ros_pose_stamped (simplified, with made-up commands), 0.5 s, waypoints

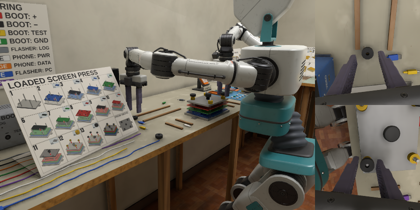R 265 -66 105, 0 0 -100, 92 -40 0, 38. L 577 264 54, 0 0 -100, -100 1 0, 47. Base. Camera -136 1072 390, 56 -78 -28, -82 -58 -1
right_pose: {position: {x: 0.2651, y: -0.0659, z: 0.1052}, orientation: {x: 0.836, y: 0.549, z: 0.001, w: 0.000}}
right_gripper: {position: 0.0384}
left_pose: {position: {x: 0.5773, y: 0.2643, z: 0.0536}, orientation: {x: -0.705, y: 0.709, z: 0.000, w: 0.001}}
left_gripper: {position: 0.0471}
base: {forward: 0.0000, left: 0.0000, turn_left: 0.000}

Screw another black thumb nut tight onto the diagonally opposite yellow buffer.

right_pose: {position: {x: 0.2644, y: -0.0649, z: 0.1037}, orientation: {x: 0.385, y: 0.923, z: 0.000, w: -0.001}}
